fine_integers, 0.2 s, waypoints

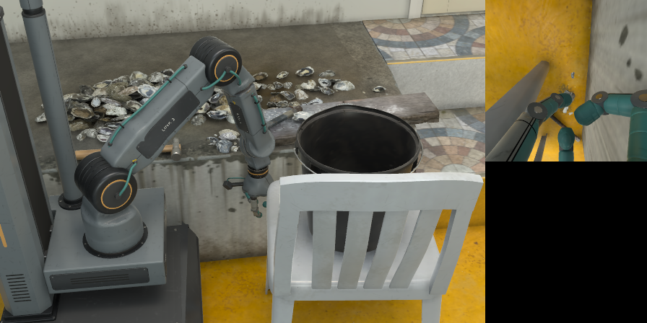R 452 222 254, 1 -1 -100, 50 87 0, 9, tips 0 0 147, 17 10 109, -16 10 108. Camera 294 -1275 1526, 6 81 -58, 100 -9 -2
45201,22207,25386,8116,30181,-94,936,0,1,14695,1651,979,10869,-1622,956,10817

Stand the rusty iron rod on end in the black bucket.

47489,22248,22344,8040,29882,-57,924,0,-15,14702,1659,990,10862,-1632,905,10818
